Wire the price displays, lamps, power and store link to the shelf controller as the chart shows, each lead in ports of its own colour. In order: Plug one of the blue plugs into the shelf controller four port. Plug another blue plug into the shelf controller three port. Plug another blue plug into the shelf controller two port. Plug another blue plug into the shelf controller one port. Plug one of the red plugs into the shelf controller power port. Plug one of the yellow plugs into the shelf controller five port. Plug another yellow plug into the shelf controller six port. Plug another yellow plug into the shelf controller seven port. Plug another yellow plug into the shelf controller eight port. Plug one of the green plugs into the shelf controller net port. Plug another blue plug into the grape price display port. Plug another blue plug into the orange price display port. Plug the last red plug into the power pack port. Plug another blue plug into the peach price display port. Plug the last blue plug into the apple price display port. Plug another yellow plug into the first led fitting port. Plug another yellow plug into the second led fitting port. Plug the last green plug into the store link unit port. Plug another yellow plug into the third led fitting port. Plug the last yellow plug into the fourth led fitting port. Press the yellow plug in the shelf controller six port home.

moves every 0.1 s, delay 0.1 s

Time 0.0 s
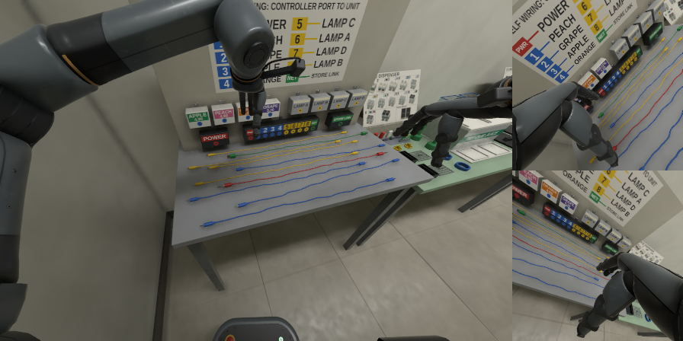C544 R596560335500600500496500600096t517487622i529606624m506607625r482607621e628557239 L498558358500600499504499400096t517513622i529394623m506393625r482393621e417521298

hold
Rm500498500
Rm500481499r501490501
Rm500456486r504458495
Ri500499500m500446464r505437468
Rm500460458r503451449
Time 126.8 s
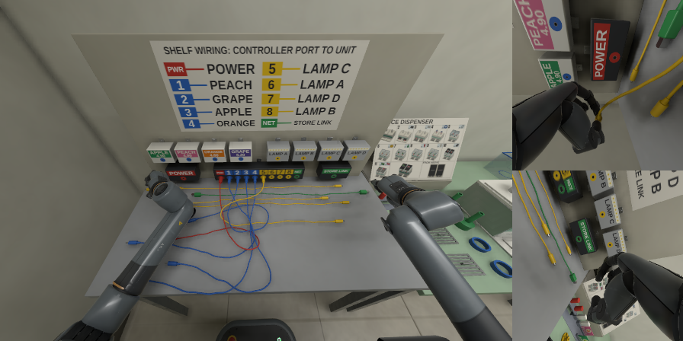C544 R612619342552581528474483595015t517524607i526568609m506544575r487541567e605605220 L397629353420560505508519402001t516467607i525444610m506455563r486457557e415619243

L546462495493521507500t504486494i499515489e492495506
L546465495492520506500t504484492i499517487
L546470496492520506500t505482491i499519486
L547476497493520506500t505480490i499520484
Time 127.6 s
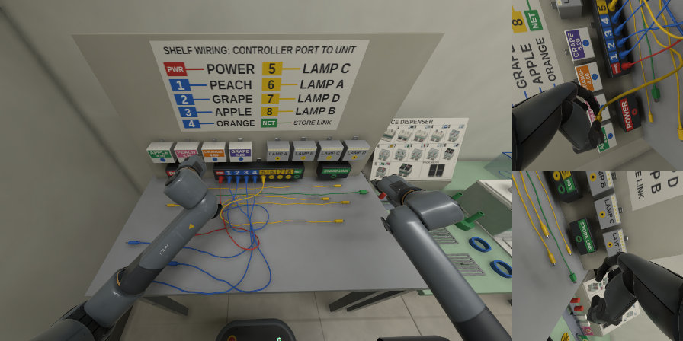C544 R612619342552581528474483595015t517524607i526568609m506544575r487541567e605605220 L439603353425550542448495415000t516466607i525444610m506455563r486457557e413616252

L551511502494517505500t505481490i498520484
L552517503495516505500
L552523504494516504500
L552526505494516504500
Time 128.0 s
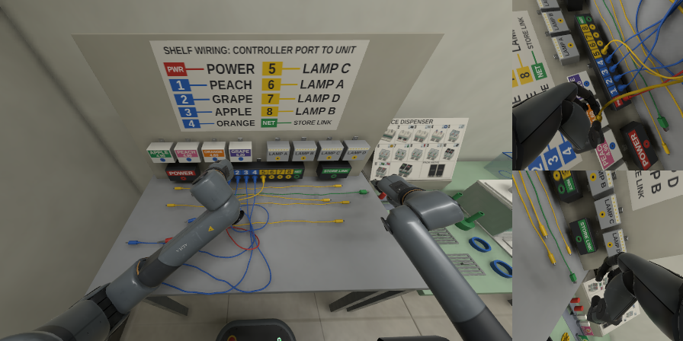C544 R612619342552581528474483595015t517524607i526568609m506544575r487541567e605605220 L459606354432549555431484429000t516466607i525444610m506455563r486457556e418615260

L552528505495515504500
L553528505495515504500
L553529505494516504500
L552528505495516504500
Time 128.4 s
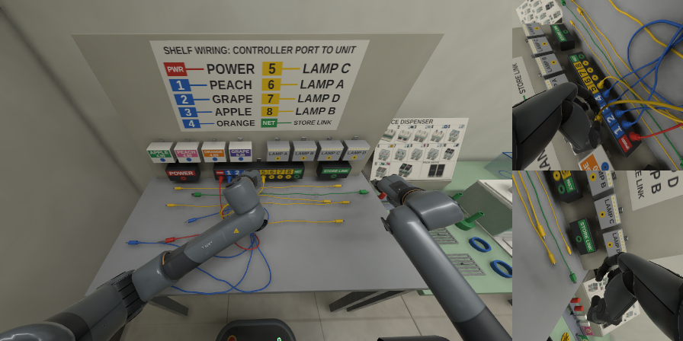C544 R612619342552581528474483595015t517524607i526568609m506544575r487541567e605605220 L486619357444550566417472451000t516466607i525444610m506455563r486457556e426615267

L549527507495515503500
L544526509495513503500
L534523513496510502500e515489519
L524520517498508501500e507484523
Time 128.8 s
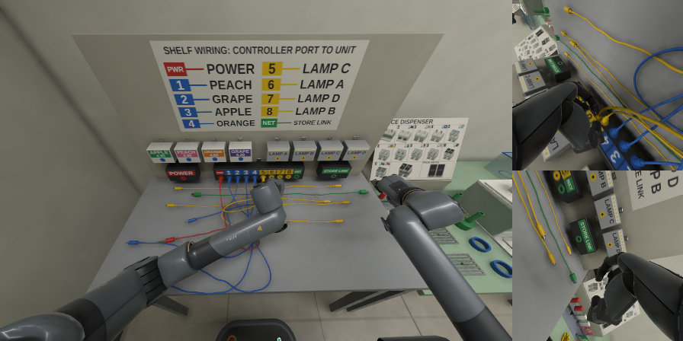C544 R612619342552581528474483595015t517524607i526568609m506544575r487541567e605605220 L509631361456552573411463473000t516466607i525444610m506455563r486457556e436613274

L513517522499505500500e505485519
L504515525
L500510520
L499506513
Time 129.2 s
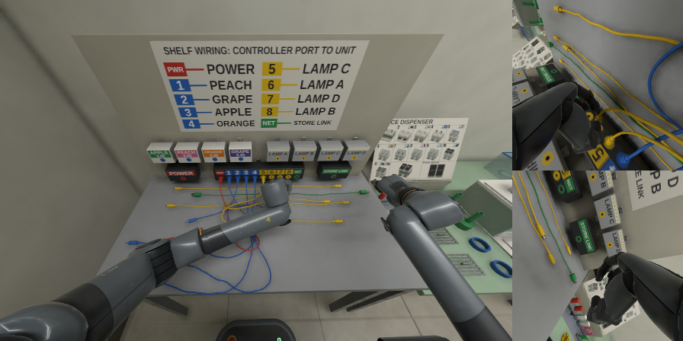C544 R612619342552581528474483595015t517524607i526568609m506544575r487541567e605605220 L516640370461553575410461481000t516466607i525444610m506455563r486457556e440607282

L499503507t506483492i499519485
Lt505487494i499516488m500500499
Lt504491497i499512491r500499499
Lt504492497i499511492
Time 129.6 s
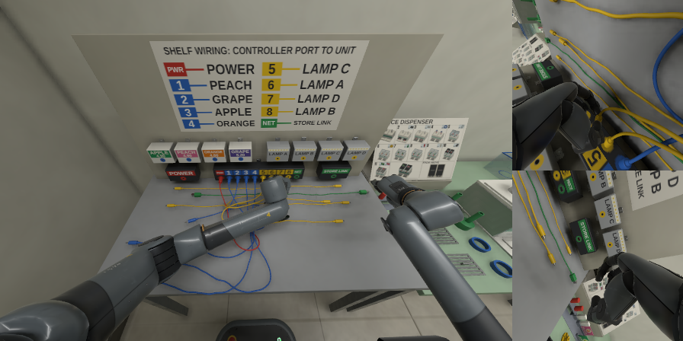C544 R612619342552581528474483595015t517524607i526568609m506544575r487541567e605605220 L516641373461553575410462481001t516467607i525444610m506455563r486457556e441606283

Lr500500501
hold
hold
hold
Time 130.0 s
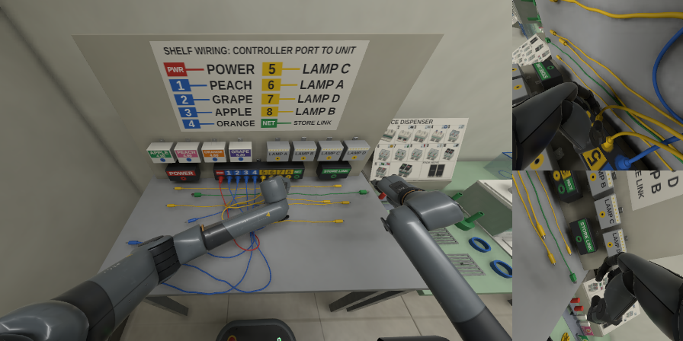C544 R612619342552581528474483595015t517524607i526568609m506544575r487541567e605605220 L516641373462553575410462481001t518467608i525444609m506455562r486457556e441606283

L501499504495500500500e501491511
L502498507491500500500e502483519
L502497507493500500500t501490496i499512492m500500501e503486514
L500499506t501488495i499513491
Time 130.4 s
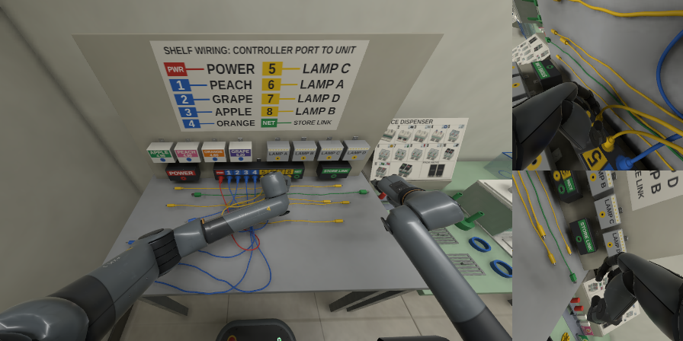C544 R612619342552581528474483595015t517524607i526568609m506544575r487541567e605605220 L516641375462558572409461483001t518468608i525444609m506455562r486457557e442602288

L500499505t501491497i499511493
L500499504
L500500504t502491496
L500500505i499510493
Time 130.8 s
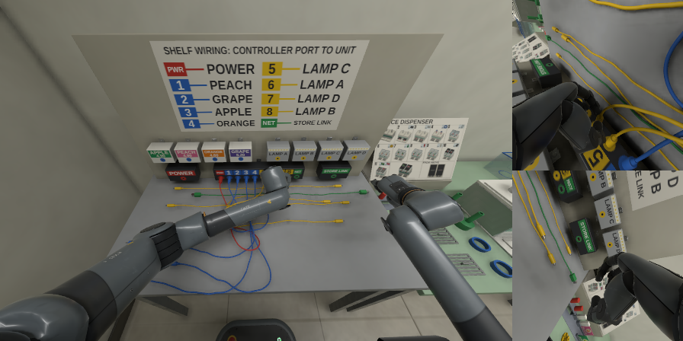C544 R612619342552581528474483595015t517524607i526568609m506544575r487541567e605605220 L516641377462560570409460484001t517468608i525445609m506455563r486457557e443600289

Lt502489495i499511492
Lt502487494i499512491
L499500503t502485493i499514490
Lt503483492i499516489
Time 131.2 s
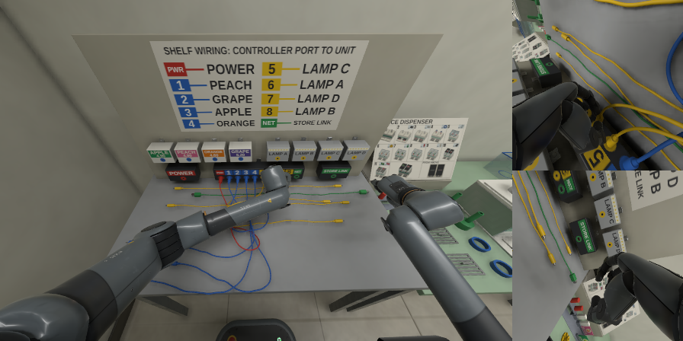C544 R612619342552581528474483595015t517524607i526568609m506544575r487541567e605605221 L517641378462560570409461484002t518468608i525445609m506455563r486457557e443600290

Lt503481490i499517487
Lt503479489i498519486
hold
hold
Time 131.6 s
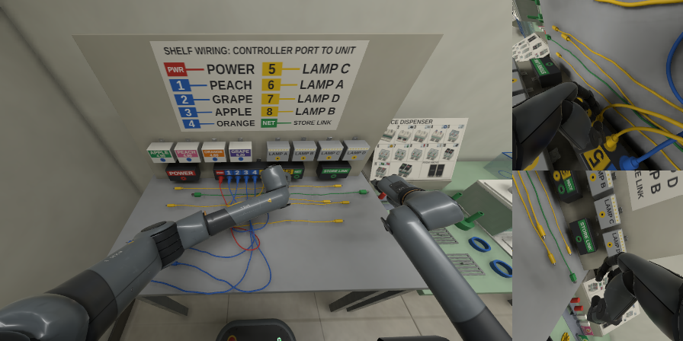C544 R612619342552581528474483595015t517524607i526568609m506544575r487541567e605605221 L517641378462560570409461484002t518468608i525445609m506455563r486457557e443600290

L499500503
L498500504
L498500506
L497500509
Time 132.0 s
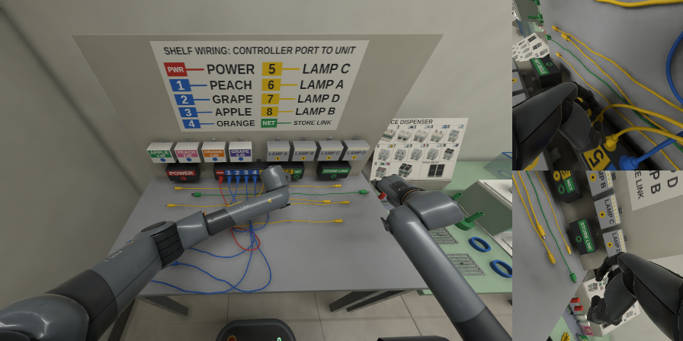C544 R612619342552581528474483595015t517524607i526568609m506544575r487541567e605605221 L517641378462560570409461485002t517468608i525445609m506455563r486457557e443600290

L497499510
L497500511
L497501511
R499501502 L496501509
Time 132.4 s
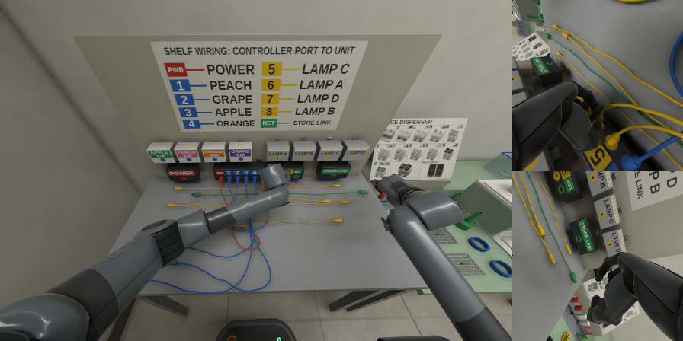C544 R612618342552581528474483595015t517524607i526568609m506544575r487541567e605605221 L516641380462560570409461485002t517468608i525445608m506455563r486457557e444599291

hold
hold
Lt504478487i499517487
hold
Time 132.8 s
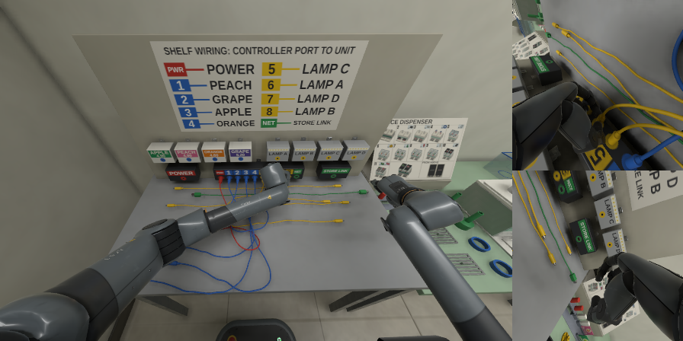C544 R612619342552581528474483595015t517524607i526568609m506544575r487541567e605605221 L516641381462560570409461485001t517468609i525446608m506455563r486457557e444599291

hold
L500500503
L502499500
L502499498
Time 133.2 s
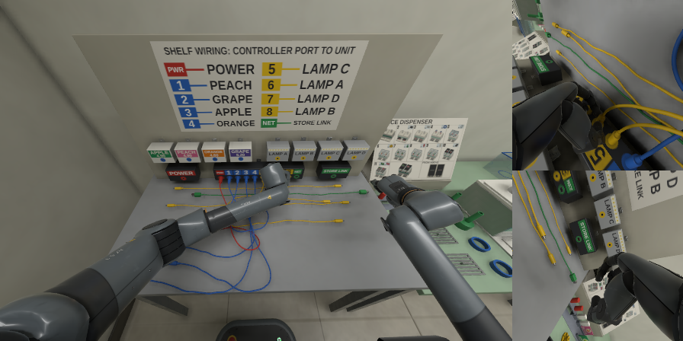C544 R612619342552581528474483595015t517524607i526568609m506544575r487541567e605605221 L516641381462560570409461485001t517468609i525446608m506455563r486457557e444599291

L502500497
hold
hold
hold
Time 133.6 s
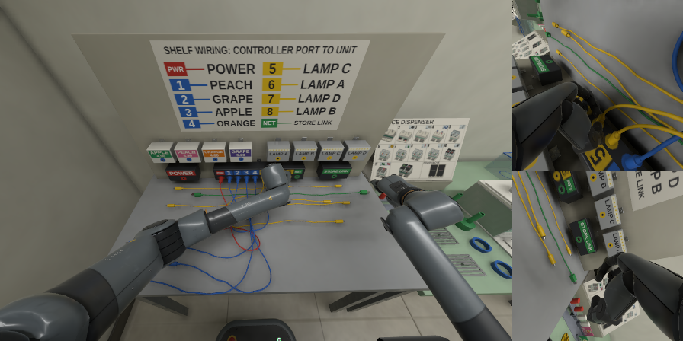C544 R612619342552581528474483595015t517524607i526568609m506544575r487541567e605605220 L517641379462560570409461484001t516468609i525446608m506455563r486457557e444599290

hold
Lt505478486i499517488
hold
hold
L501499499t502488494i499509495
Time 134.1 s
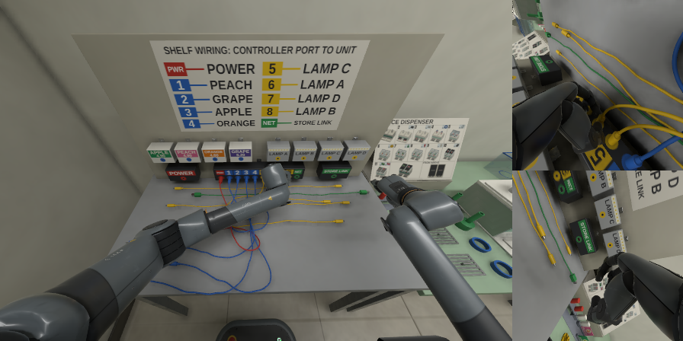C544 R612619342552581528474483595015t517524607i526568609m506544575r487541567e605605220 L517641380462560570409461484001t516468609i525446608m506455563r486457557e444599290

L501499500t500501500i500500499
Li500499500
Lt500502500i500498500
L502498497t500503500i500497500
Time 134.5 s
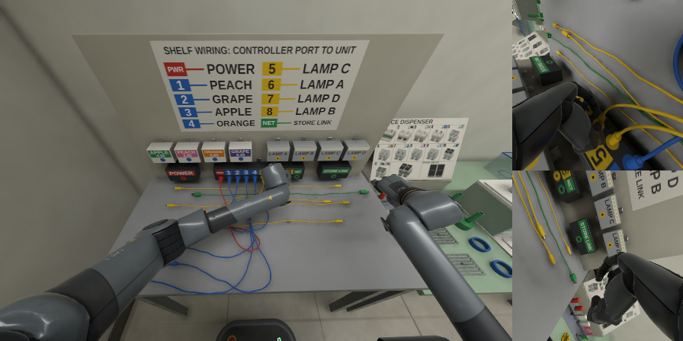C544 R612619342552581528474483595015t517524607i526568609m506544575r487541567e605605220 L517640380462560570409461484002t516469609i525446608m506455563r486457557e444599290

R500500500 L504495494t500503500i500497500
L506489490t501507500i501490500m500501504r500502504
R500500500 L508483485t501507500i501489501m500500506r500503506
L508476476t501504499i501491501m500500506r500502507e494498502
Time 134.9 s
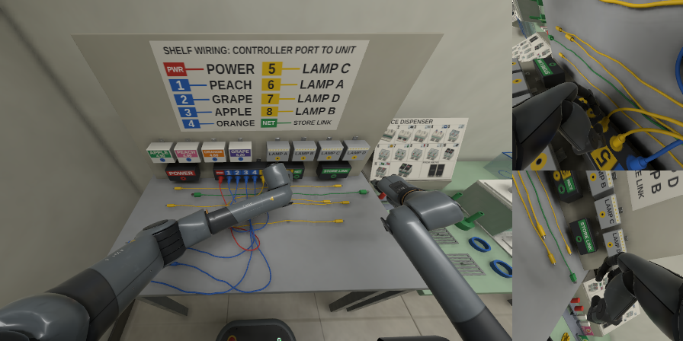C544 R612619342552581528474483595015t517524607i526568609m506544575r487541567e605605220 L519638377462560570409461484009t516473609i525441608m506455564r486457558e444599290

L504472469500498500500m500500506r500501505e490499501
L489476470501493498500t500499499m500501505r500500504
L473485476502487495500
L457494485504481492500m500500502
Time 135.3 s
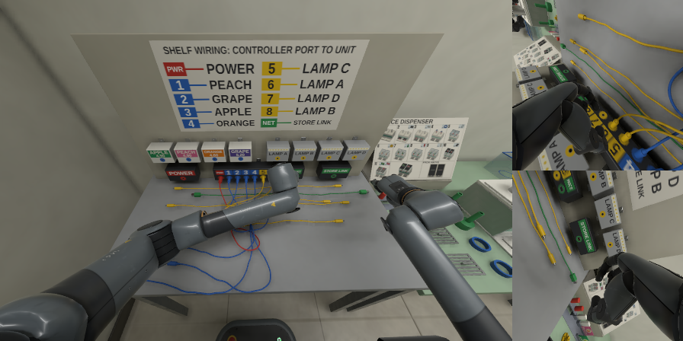C544 R612619342552581528474483595015t517524607i526568609m506544575r487541567e605605220 L519627365460560569410462480016t517477608i526432609m506456573r487460565e439600289

L446500492505476490500
L443503495504475490500
L443503496504475490500
L443503496505474490500
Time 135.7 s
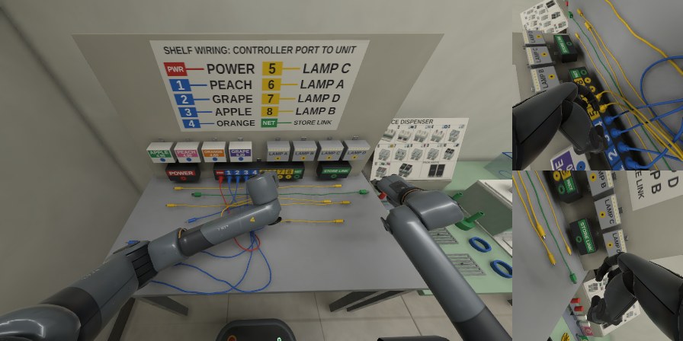C544 R612619342552581528474483595015t517524607i526568609m506544575r487541567e605605220 L497626360448563558417477450016t517476608i526432609m506456574r487460566e428608279

L442503496505474491500
L441503496505475491500
L441503496505475490500
L442502496505475490500e484504476
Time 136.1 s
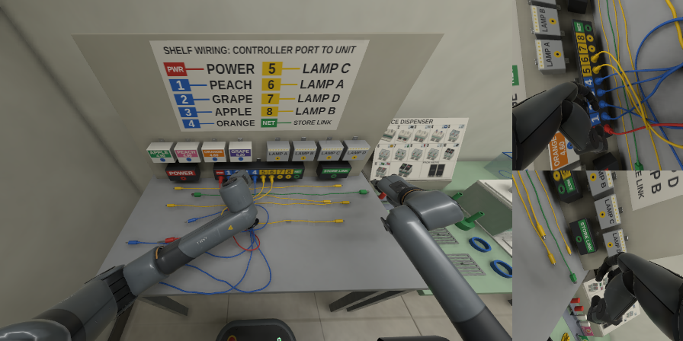C544 R612619342552581528474483595015t517524607i526568609m506544575r487541567e605605220 L472627357439568540439493421016t517476608i526432609m506456575r487460566e419613266

L442502496505475491500
L442502496505475491500
L442502496505475490500
L441502496505475490500
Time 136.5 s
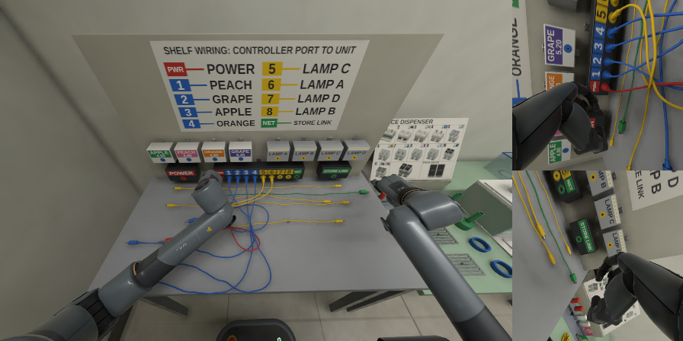C544 R612619342552581528474483595015t517524607i526568609m506544575r487541567e605605220 L446628354438575522474506404016t517476608i526432609m506456575r487460566e413615255

L441502496505475491500
L442502497504476491500e495500489
L445502497504477491500e495499492
L457501497504482493500
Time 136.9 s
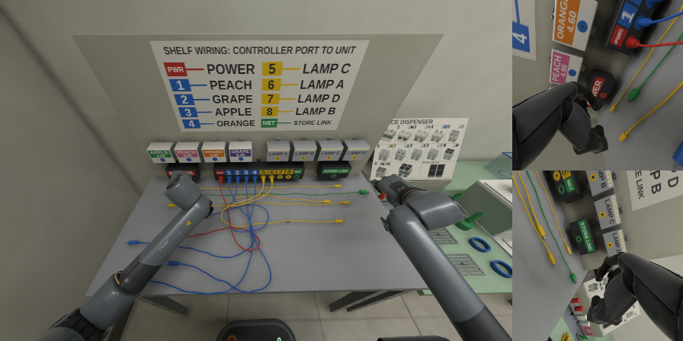C544 R612619342552581528474483595015t517524607i526568609m506544575r487541567e605605220 L420630351445583505513514402016t517476608i526432609m506456575r487460566e411616248

L472501498502488496500
L486500499501494498500
hold
hold
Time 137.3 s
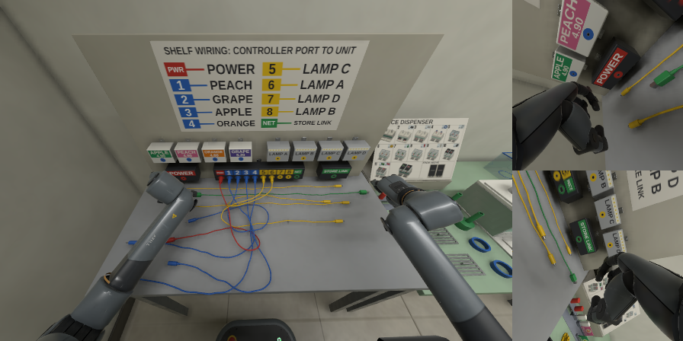C544 R612619342552581528474483595015t517524607i526568609m506544575r487541567e605605220 L406630349452588498533516407016t517476608i526432609m506456575r487460566e410616246

hold
hold
hold
hold
L501507500500500504500
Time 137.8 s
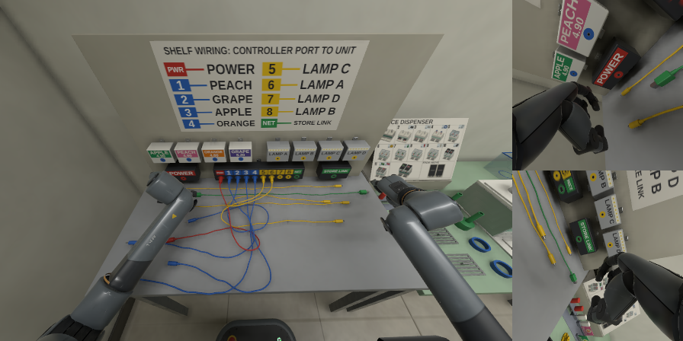C544 R612619342552581528474483595015t517524607i526568609m506544575r487541567e605605220 L406630349451587498533517407016t517476608i526432609m506456575r487460566e410616246

L501515500499500508500
L501526501499500514500
L502535502499500519500
L503537501498500518500
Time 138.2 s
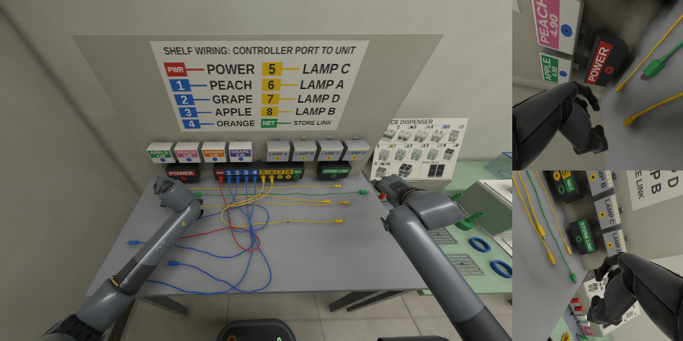C544 R612619342552581528474483595015t517524607i526568609m506544575r487541567e605605220 L406637349441581497531519407016t517476608i526432609m506456575r487460566e411616246

L502533501499500515500
L501527501500501509500
L501520500500501504500
L500512499
